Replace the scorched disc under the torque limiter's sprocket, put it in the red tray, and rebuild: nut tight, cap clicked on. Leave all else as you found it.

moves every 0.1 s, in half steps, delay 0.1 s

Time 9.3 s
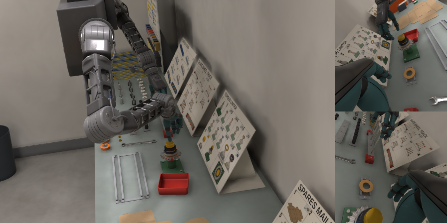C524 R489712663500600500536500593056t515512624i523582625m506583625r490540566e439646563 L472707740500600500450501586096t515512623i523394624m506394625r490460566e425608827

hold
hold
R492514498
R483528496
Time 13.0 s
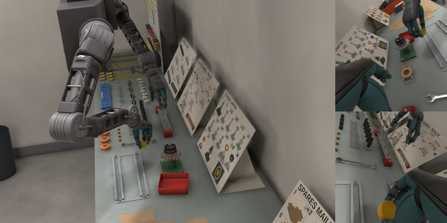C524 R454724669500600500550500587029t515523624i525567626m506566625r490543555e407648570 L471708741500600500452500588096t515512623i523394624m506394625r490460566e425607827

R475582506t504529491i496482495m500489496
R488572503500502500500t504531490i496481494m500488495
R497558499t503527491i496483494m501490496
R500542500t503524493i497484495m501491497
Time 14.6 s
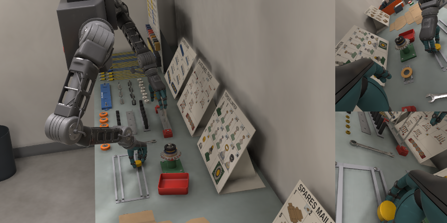C524 R447747671500600500551500586035t515519624i525570626m506568624r490543555e402654579 L471708741500600500452500588096t515512623i523394624m506394625r490460566e425607827

Rt500486500i500526498m501527500r500499505
Rt500494500i498525498m501525500r500499505
Ri497523498m500509500r500499505
Ri497522498m500496501r500499504
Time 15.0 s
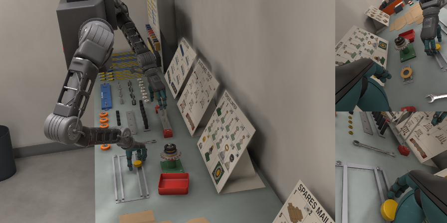C524 R445748670499600500551500586070t515504624i525581625m506597624r490542562e401654579 L471708741500600500452500588096t515512623i523394624m506394625r490460566e425607827

R517490504t500501500i497522497m500492501r500499503
R518472506i497523497m500493501
R522450505501504497500i497522497
R511436498500508500500i501494502
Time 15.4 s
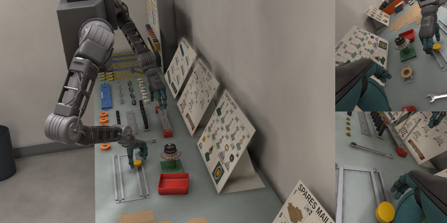C524 R447744671500600500551500586076t515505624i522603622m506589625r490540566e402653578 L471708741500600500452500588096t515512623i523394624m506394625r490460566e425607827

R521428492500518500500i502485503
R546422490500530500500i502485503
R565422488500542500500
R574426482500552500500
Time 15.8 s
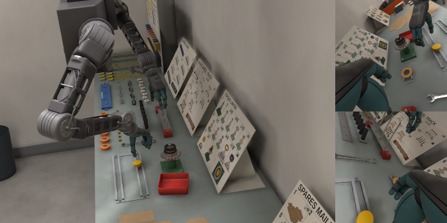C524 R454729669500600501564500577069t515505624i524590625m506588626r490540566e397650577 L471708741500600500452500588096t515512623i523394624m506394625r490460566e425607827

R582434480500562500500i500499500
R591446479500572500500
R592462478500578500500e452532628
R588476479500578500500e488540613
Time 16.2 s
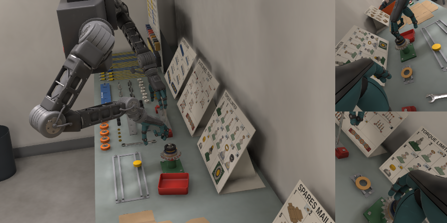C524 R471716665499600501592500540068t515505624i524588626m506588626r490540566e385651591 L471708741500600500452500588096t515512623i523394624m506394625r490460566e425607827

R572494484499570498500e518542578
R548518489497558499500e529536548
R523536495499544498500e527526525
R509544499499534498500e523518511
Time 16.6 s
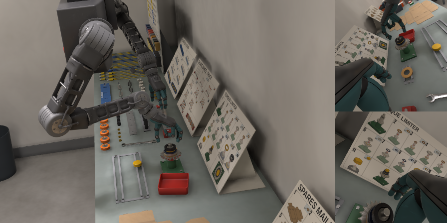C524 R484717662499600500600501494068t515505624i524588626m506588626r490540566e386659608 L471708741500600500452500588096t515512623i523394624m506394625r490460566e425607827

R503540501499522498500e522514501
R501530502500510500500e518510491
R500518500e514506489
R499506498500500500500e507502493
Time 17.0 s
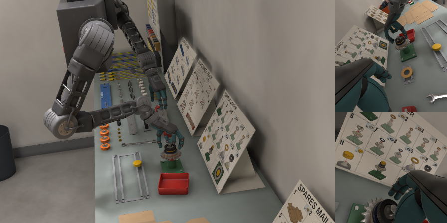C524 R485724662500600500598500481068t515505624i524588626m506588626r490540566e390662609 L471708741500600500452500588096t515512623i523394624m506394625r490460566e425607827

hold
R500500500
hold
Rt500512500i500489500m500488500
Re510502489
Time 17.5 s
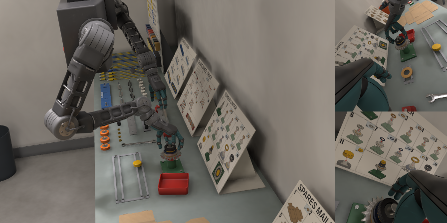C524 R485725662500600500598500481067t515506624i524588626m506588626r490540566e391662608 L471708741500600500452500588096t515512623i523394624m506394625r490460566e425607827

Rt500511500i500489500m500488500
Rt500510500
R498502501t500498500i500494500m500500499
Rt500507499i499494499m500494498
Rt502527493i498485497m499484495r500500498
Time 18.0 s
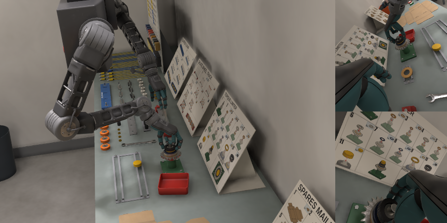C524 R485725662500600500598500481045t515517625i524577626m506577626r490540566e392663606 L471708741500600500452500588096t515512623i523394624m506394625r490460566e425607827

Rt504545483i498477493m499476492r500500497
R500500500500490500500t505548479i498475492m499475490
R502498496500468500500t505549479i497472492m500472490r500500497e526496444
R504498495500440500500i496473492m500472489r500500497
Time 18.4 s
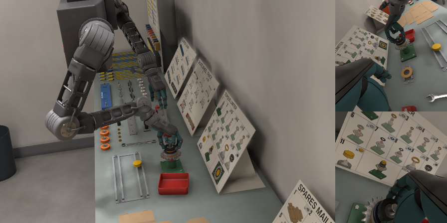C524 R485725662500600500599500483041t516519624i525574625m505575625r490540563e393663606 L471708741500600500452500588096t515512623i523394624m506394625r490460566e425607827

R503498498500414500500t503547479i496474492
R503498501500396500500t502543483i496478494m499477492r500500497e624462348
R503498501500390500500t500537488i497482496m500481494
R503498501500392500500t499531491i497485496m501484495r500501497
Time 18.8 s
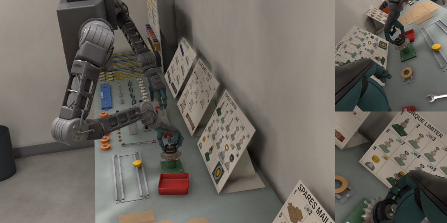C524 R485725662500600500593500537041t517518624i525573625m505574625r490540560e408659581 L471708741500600500452500588096t515512623i523394624m506394625r490460566e425607827

R503498501500398500500t499528493i498487497m501486496
R504500500500404500500t499524495i498489498m501488497r500501498
R503498498501410502500t499523495i498490498r500501499
R503498498501414502500t499527494i498489498
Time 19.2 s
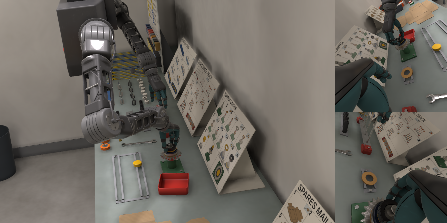C524 R484725662500600500551500586042t516517625i524573625m506574625r490541557e440646563 L471708741500600500452500588096t515512623i523394624m506394625r490460566e425607827

R504498500503438501500t500533491i498486497m500485496r500501499
R504498500502470499500t501541486i497481495m500481493
Rt501543484i497479494m500479492
R506498501500498500500t501542485
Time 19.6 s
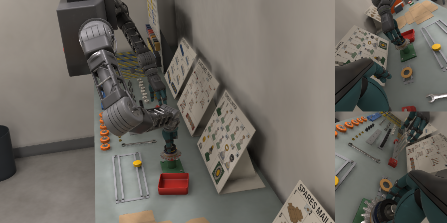C524 R484725661500600501503499600041t516517624i525573626m506574626r490543556e455639561 L471708741500600500452500588096t515512623i523394624m506394625r490460566e425607827

Rt501541485i497480494
Rt500539487i497481495m500480493
Rt499533490i497484496m500483494
R505498509t499516497i499493499m500492498
R507498519t501500500i500501500m500501500
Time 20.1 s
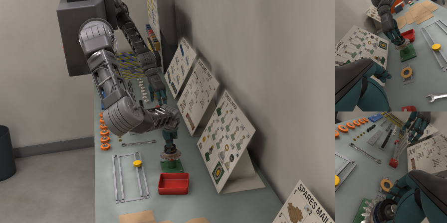C524 R484725661499600501502499600041t516517624i525573626m506574626r490543556e455639561 L471708741500600500452500588096t515512623i523394624m506394625r490460566e425607827

R517498532500504500500t500498500i500503500m500503500
R533498546500510500500t500498499i500506500m500506500
R539496551502516499500t498496499i500512500m500513500r500499503
R532496551503518498500t497500500i499513500m500512500r500499505
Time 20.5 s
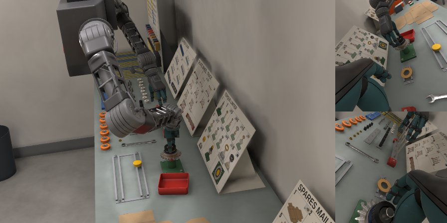C524 R486725664499600499504501600055t518506625i525574626m506576625r490543556e457643565 L471708741500600500452500588096t515512623i523394624m506394625r490460566e425607827

R513498551503518501500t501503500r500499505
R495498545501518502500t504505501m500503500r500499506
R480498536500518500500t507506501r500499505
R467500527500518500500t510506501r500499504
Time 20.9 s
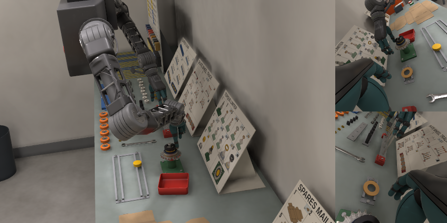C524 R492724674500600500517500599072t507501623i524588626m506588625r490541562e457649571 L471708741500600500452500588096t515512623i523394624m506394625r490460566e425607827

R461502510501518502500t513503501
R458504493501518502500t515498501
R468504475500520500500t512493501r500500501
R479506462498520501500t507489500
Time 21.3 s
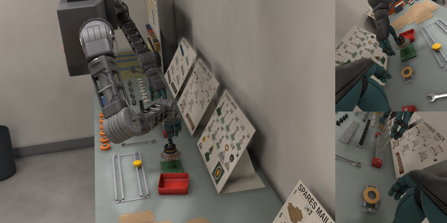C524 R486724677500600501528499596058t515516624i524588626m506588626r490540565e451652571 L471708741500600500452500588096t515512623i523394624m506394625r490460566e425607827

R496504455500518500500t501487500
R512502455499516498500t496487499
R531500462499516498500t494489499
R541498472499516498500t493493499
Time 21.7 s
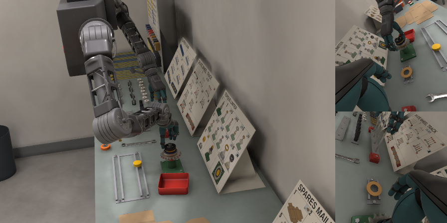C524 R484724670499600500540500592068t527505624i524588626m506588626r490540566e444649566 L471708741500600500452500588096t515512623i523394624m506394625r490460566e425607827

R549498488501516497500t492498500
R552496503501516497500t490503501
R546496521502518499500t489508501
R537496536502518499500t489513501
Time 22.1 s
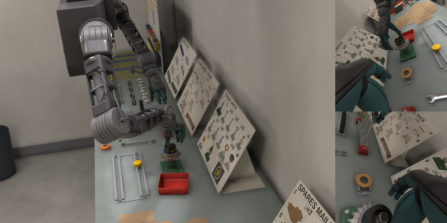C524 R491725665499600499550501587081t522492623i524588626m506588626r490540566e444649566 L471708740500600499452500588096t515512623i523394624m506394625r490460566e425607827

R516496544502518499500t496514501
R497498542502518499500t503513501
R482500532502518499500t507510501
R470500523501518502500t511505501
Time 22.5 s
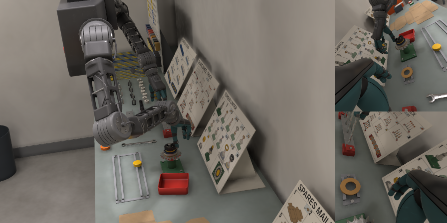C524 R496724672500600500560500580067t504506623i524588626m506588626r490540566e442656573 L471708741500600500452500588096t515512623i523394624m506394625r490460566e425607827

R463502509501518502500t512499501
R461502491500518500500t512494501
R467504473500518500500t509489501
R476506461498518501500t504484500
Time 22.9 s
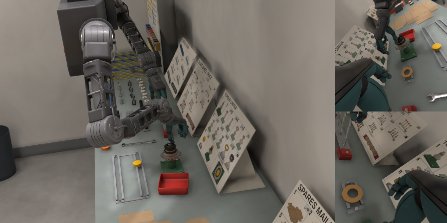C524 R491723674500600501569499573054t516520624i524588626m506588626r490540566e435659576 L471708741500600500452500588096t515512623i523394624m506394625r490460566e425607827

R492506453497518499500t498482500
R509506450499518498500t493482500
R526502455499516498500t492487499
R542498465499516498500t490495500
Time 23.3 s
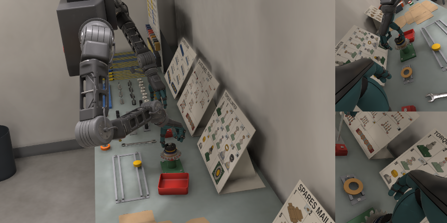C524 R487724668499600500576500565068t527505624i524588626m506588626r490540566e427656573 L471708741500600500452500588096t515512623i523394624m506394625r490460566e425607827

R547496485499516498500t489502500
R548496501501516497500t488508500
R544496518502518499500t491512500
R533496531502518499500t498512500
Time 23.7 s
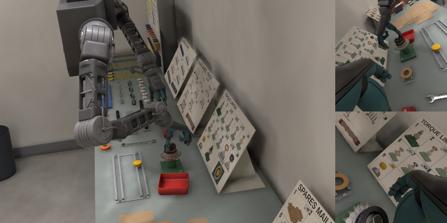C524 R494724662499600499583501555081t515492623i524588626m506588626r490540566e428657574 L471708741500600500452500588096t515512623i523394624m506394625r490460566e425607827

R513498537502518499500t504510501
R497498537502518499500t508507501
R480500532500518500500t511503502
R467502523500518500500t513498502
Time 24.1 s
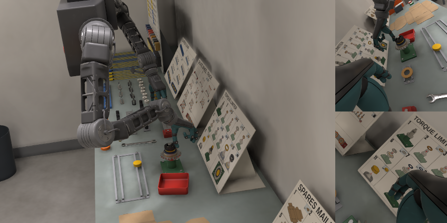C524 R500723667500600500590500544063t504510623i524588626m506588626r490540566e426663582 L471708741500600500452500588096t515512623i523394624m506394625r490460566e425607827

R459502506501518502500t513493501
R456504490501520502500t510487501
R462506472498520501500t505483500
R472506459497518499500t498481500
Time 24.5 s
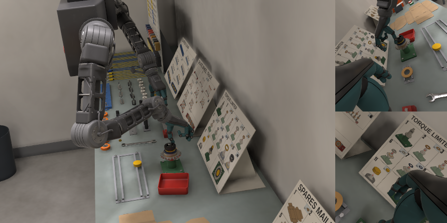C524 R494723670500600501594500533055t522518624i524588626m506588626r490540566e419665587 L471708741500600500452500588096t515512623i523394624m506394625r490460566e425607827

R491504451499516498500t494485499
R509502450499516498500t490491499
R525498456500516500500t491498500
R538498467499516498500t490503501
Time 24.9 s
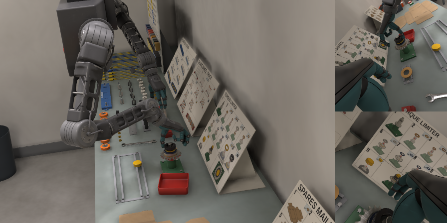C524 R490724662499600501598500521078t525496623i524588626m506588626r490540566e412662584 L471708741500600500452500588096t515512623i523394624m506394625r490460566e425607827

R545496482499518498500t489508501e516510514
R547496499501518497500t493512501e519520526
R536496508502512499500t499514501e513518525
R515498509502506499500t506513501e506512517
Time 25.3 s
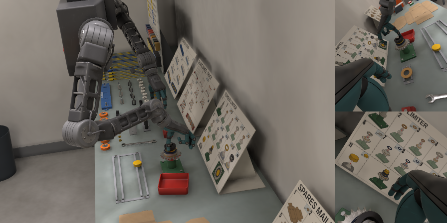C524 R497723657500600500600501510078t506496623i524588626m506588626r490540566e414663586 L471708741500600500452500588096t515512623i523394624m506394625r490460566e425607827

Rt509510501e501504509
R500500504t510507501
R500500504500502500500t510504501
Rt510501501
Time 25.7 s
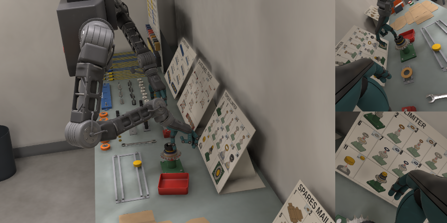C524 R499723658500600500600500508064t509509624i524588626m506588626r490540566e415664588 L471708741500600500452500588096t515512623i523394624m506394625r490460566e425607827

R501500509t510499500
R505500520502504499500t510497500
R507500534502508499500t510495500
R497500542t510493501
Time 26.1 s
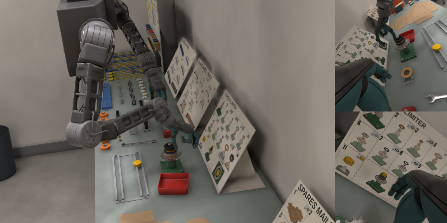C524 R500723658500600500600500507061t512512624i524588626m506588626r490540566e415665589 L471708741500600500452500588096t515512623i523394624m506394625r490460566e425607827

R484500538501508502500t508491501
R470502528501508502500t505488500
R463504516500508500500t501487500
R459504502500506500500t498487500
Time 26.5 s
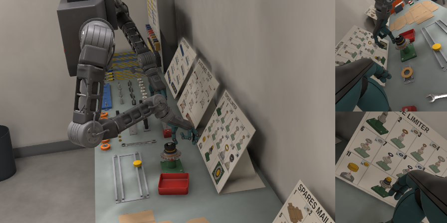C524 R499722665500600501600500502061t523513625i524588626m506588626r490540566e414668596 L471708741500600500452500588096t515512623i523394624m506394625r490460566e425607827

R462502488498506501500t495488499
R470502474498506501500t493490499
R479500466500506500500t491494499
R494500459499506498500t490500500
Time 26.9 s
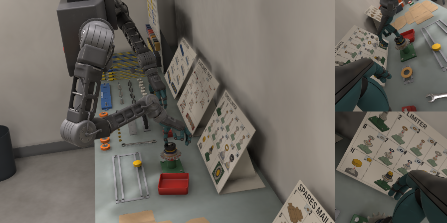C524 R492723665499600500600501498073t525501624i524588626m506588626r490540566e408666596 L471708741500600500452500588096t515512623i523394624m506394625r490460566e425607827

R506500461499506498500t489504500e499486475
R522498463499506498500t490507500
R533496470500506500500t492510500
R542496484500506500500t497511500
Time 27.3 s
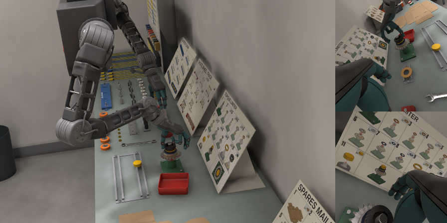C524 R490723658499600500600501494079t516495624i524588626m506588626r490540566e406663591 L471708741500600500452500588096t515512623i523394624m506394625r490460566e425607827

R540498501499508498500t502510500
R536498516501508497500t505509501
R527498528502508499500t508507501
R515498535502508499500t510504501
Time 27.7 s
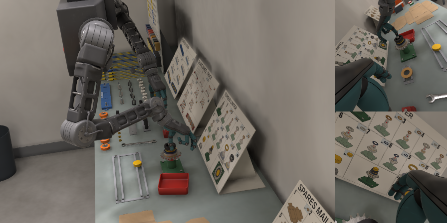C524 R499723655500600500599500489068t505506623i524588626m506588626r490540566e410666594 L471708741500600500452500588096t515512623i523394624m506394625r490460566e425607827

R501500539500508500500t512500501
R485500537501508502500t512495501
R473502529501508502500t510491501
R461504517500506500500t506488501
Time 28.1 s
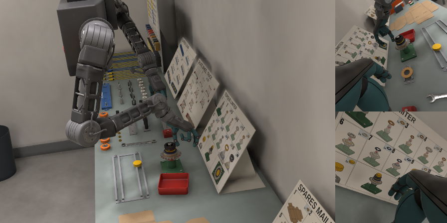C524 R501722661500600500599500485057t513516624i524588626m506588626r490540566e411669601 L471708741500600500452500588096t515512623i523394624m506394625r490460566e425607827

R460504511500506500500t501486501
R470504516t496486500
R477502519t493488499
R469500510t493494499e484494493
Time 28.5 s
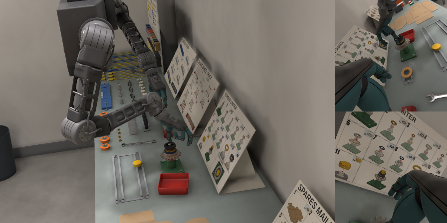C524 R494722665500600500598500481068t522505625i524588626m506588626r490540566e407668604 L471708741500600500452500588096t515512623i523394624m506394625r490460566e425607827

R458500489t495502500
R458502467t497505500
R472502463
R488502477
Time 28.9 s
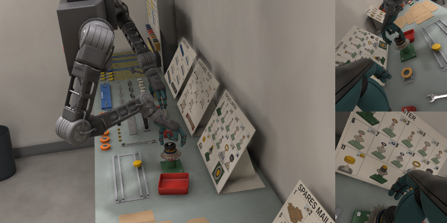C524 R487723664500600500598500481071t515503624i524588626m506588626r490540566e402666600 L471708741500600500452500588096t515512623i523394624m506394625r490460566e425607827

hold
hold
hold
Rt500510500i500491500m500491500
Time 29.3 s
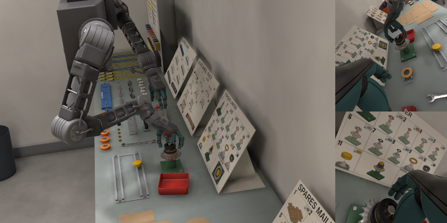C524 R485723661500600500598500481069t515505624i524588626m506588626r490540566e400664597 L471708741500600500452500588096t515512623i523394624m506394625r490460566e425607827

R500500500t500513500i500489500m500488500
Rt500512500i500489500m500488500
Rt500511500i500489500m500489500
Rt500497500i500494500m500494500
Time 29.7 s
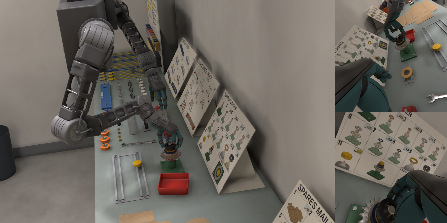C524 R485723661500600500598500481046t515515624i524577626m506576626r490540566e400664597 L471708741500600500452500588096t515512623i523394624m506394625r490460566e425607827

Rt500503500i500497500m500497499
Rt502525495i499489498m500489496r500500498
Rt504545485i498480494m499481492r500500497
R500500500500492500500t506550479i497475492m499477490r500500497
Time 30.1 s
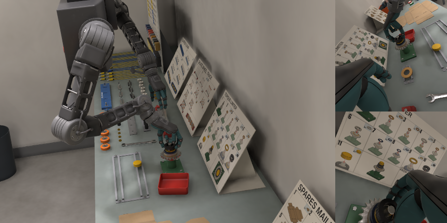C524 R485723661500600500598500481043t515516624i524574626m506574625r490540565e401664597 L471708741500600500452500588096t515512623i523394624m506394625r490460566e425607827

R500498500500472500500r500500497
R500498500500444500500t506550478i496472491m500474489r500500497
R503498501500416500500t504548480i497473492m500475490r500500497e581462384
R501496502500398500500t503544483i497475493m500477492r500500497
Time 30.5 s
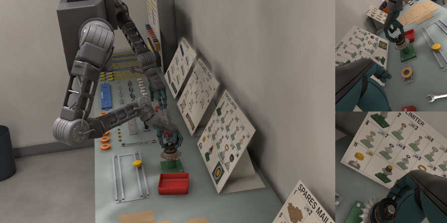C524 R485723661500600500600500508041t516518624i524574626m506573625r490540561e404662589 L471708741500600500452500588096t515512623i523394624m506394625r490460566e425607827

R502496503500390500500t502539486i497478494m500480493r500501497
R500496504500392500500t501532491i497482496m500483495
R501496502501398502500t501527493i498485497m500486496r500501498
R501496502501406502500t501523494i498487497m500488496r500501498
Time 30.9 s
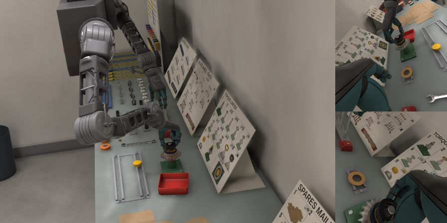C524 R485723661500600499566500575042t515517624i524574626m506574626r490541558e430650566 L471708741500600500452500587096t515512623i523394624m506394625r490460566e425607827

R500496500501412502500t501522496i499488498m500489497
R500498500501416502500t502525494i498486497m500487496r499501499
R500498500501416502500t503536490i498481496m500482494
R501498502501414502500t504541486i497479494m500480492r500501500
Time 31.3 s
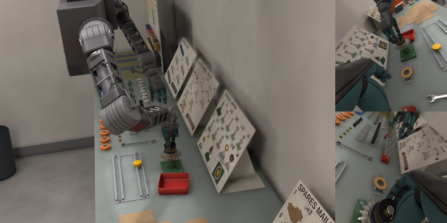C524 R485722661500600500510500600042t515517624i524574626m506573626r490543556e454638560 L471708741500600500452500588096t515512623i523394624m506394625r490460566e425607827

R498498504501412502500t504544484i497477494m500478492
R498496504501436502500i497477493
R498494504499470503500t504543485m500479492
R498494501498492501500t504541486i498478494m500480493
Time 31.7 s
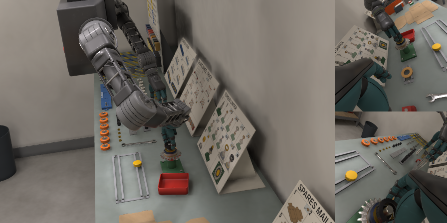C524 R485722661500600501461499592041t515517624i524574626m506573625r490543556e466637564 L471708741500600500452500588096t515512623i523394624m506394625r490460566e425607827

Rt504538488i498480495m499482494
Rt503534490i497482496m499483495
Rt503531492i497484496m499485495
Rt503527494i497486497m500487496
